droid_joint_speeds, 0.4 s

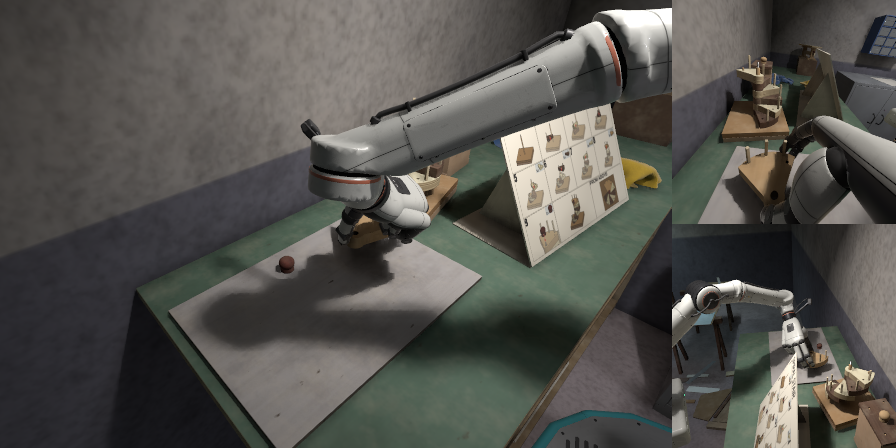R joints -21 55 61 -74 105 131, 749 65 924, 37 -26 -89, -55 -84 2, 93, tips 21 10 177, 34 124 178, 9 124 178, -14 58 82, -30 58 74. Torso joints 530. Base. Camera 525 635 1349, 38 -73 -56, -89 -46 -1

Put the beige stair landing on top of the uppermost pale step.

[0.00, -0.10, -0.06, -0.08, 0.17, -0.18, 0.43, -0.001, -0.012, 0.002, 0.001, 0.004, 0.001, 0.001, 0.006, 0.002, -0.002, 0.005, -0.004, -0.001, 0.002, -0.002, 0.000, 0.000, 0.000, 0.000]
